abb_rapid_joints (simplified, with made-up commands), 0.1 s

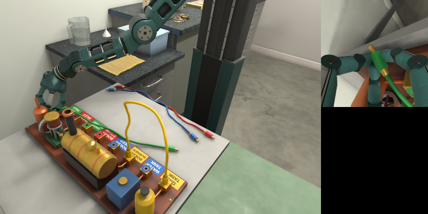R joints 31 35 37 -26 -17 -120, 619 -297 33, 48 3 -88, -43 88 -20, 9, tips 0 -12 148, 16 9 152, -7 4 147. Torso joints 833. Base. Camera 806 468 581, -59 -53 -61, -69 72 5
MoveAbsJ [31.3,35.4,37.4,-25.7,-17.4,-119.6], v10, fine, tool0;
g_MoveTo 8.7;
Set_thumb [0.0,-11.8,148.3];
Set_index [16.0,9.2,151.9];
Set_middle [-6.6,3.8,146.6];
Set_torso [832.7];
Set_base [0.0,0.0,0.0];

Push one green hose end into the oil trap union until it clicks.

MoveAbsJ [31.2,33.3,44.7,-20.2,-22.4,-125.4], v300, fine, tool0;
g_MoveTo 13.9;
Set_thumb [0.5,8.2,135.8];
Set_index [-19.0,-12.7,120.9];
Set_middle [13.4,-5.7,132.5];
